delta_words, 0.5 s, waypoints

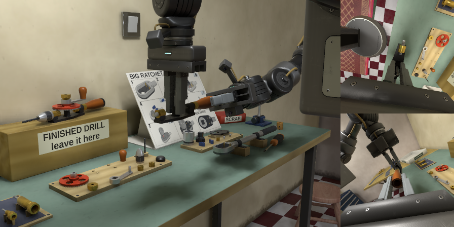R 86 138 787, -65 0 -76, -73 30 62, 25. L 11 133 698, 0 100 0, -77 -1 64, 13. Camera 1033, 0 20 98, 100 0 0

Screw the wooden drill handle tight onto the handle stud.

R right 0 tipnear 46 tipright 53 close 9 L up 1 tipaway 0 close 7
